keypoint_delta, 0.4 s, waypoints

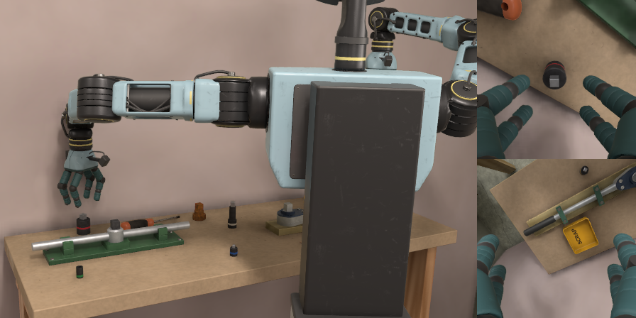R 404 202 1679, 0 100 0, -100 0 -1, 112, tips 19 -66 131, 19 66 131, -19 66 131, -19 -66 131. L -400 468 1503, 0 100 0, -49 0 -87, 52, tips 19 34 131, 19 -34 131, -19 -34 131, -19 34 131. Base. Camera 568, 1 23 97, 100 -3 0

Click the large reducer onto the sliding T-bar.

R500500500500500500500500500 L500520502504499508495499492t500495500i500505500m500505500r500495500 B500500500
